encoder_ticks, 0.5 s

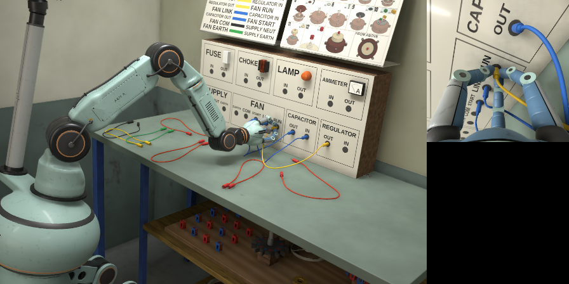R joints 21 35 102 162 62 20, 694 -198 83, 100 -7 1, 2 11 -99, 4, tips 0 -15 146, 6 6 145, -5 5 145. Torso joints 101. Base. Camera -693 -1259 630, 67 66 -34, 72 -69 7
2284,2443,3213,3890,2755,2276,4,0,-15,146,6,6,145,-5,5,145,101,0,0,2048

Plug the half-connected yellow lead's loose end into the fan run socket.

2277,2458,3178,3894,2731,2278,22,0,10,131,-20,-12,122,20,-11,123,101,0,0,2048
